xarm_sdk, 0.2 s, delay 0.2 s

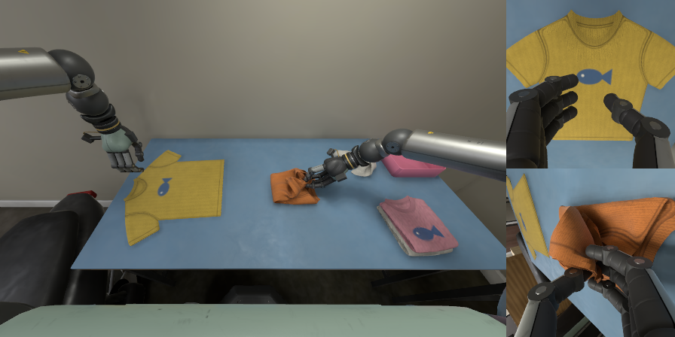R 538 -216 70, 1 73 -69, 0 -69 -73, 1, tips 0 -6 143, 23 4 144, 0 13 147, -23 2 144. L 540 412 165, 0 0 -100, 100 0 0, 32, tips 0 26 145, 23 -24 147, 0 -24 147, -23 -24 146. Base. Head 0 49. Camera 133 0 602, 66 0 -75, 0 -100 0
right.set_servo_cartesian([537.9, -215.7, 70.0, -133.5, -0.4, -0.7])
right.set_gripper_position(7)
right.move_thumb(0.0, -5.6, 142.6)
right.move_index(23.0, 3.8, 144.0)
right.move_middle(0.0, 13.2, 147.4)
right.move_ring(-23.0, 2.2, 144.0)
left.set_servo_cartesian([539.6, 412.1, 165.4, -179.8, -0.1, 90.2])
left.set_gripper_position(214)
left.move_thumb(0.0, 25.7, 145.2)
left.move_index(23.0, -23.6, 146.5)
left.move_middle(0.0, -23.7, 146.7)
left.move_ring(-23.0, -23.6, 146.4)
base.move(0.0, 0.0, 0.0)
head.move(0.1, 48.7)

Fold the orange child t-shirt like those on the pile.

right.set_servo_cartesian([537.6, -227.5, 55.8, -130.0, -0.2, -0.6])
right.set_gripper_position(0)
right.move_thumb(0.0, 3.2, 138.2)
right.move_index(23.0, 2.7, 143.7)
right.move_middle(0.0, 2.1, 143.0)
right.move_ring(-23.0, 1.6, 143.9)
left.set_servo_cartesian([539.6, 412.3, 165.4, -179.9, -0.1, 90.2])
left.set_gripper_position(215)
left.move_thumb(0.0, 25.5, 145.1)
left.move_index(23.0, -23.7, 146.5)
left.move_middle(0.0, -23.8, 146.7)
left.move_ring(-23.0, -23.8, 146.4)
head.move(0.3, 48.7)
